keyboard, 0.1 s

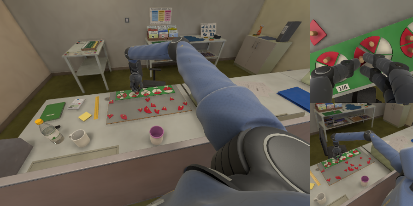R -174 654 909, -1 100 -2, -98 -1 19, 1, tips 0 -13 176, 15 12 179, -15 7 177. Base. Head -34 42. Camera 722, 0 67 74, 100 0 0

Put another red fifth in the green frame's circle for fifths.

> f1 x1
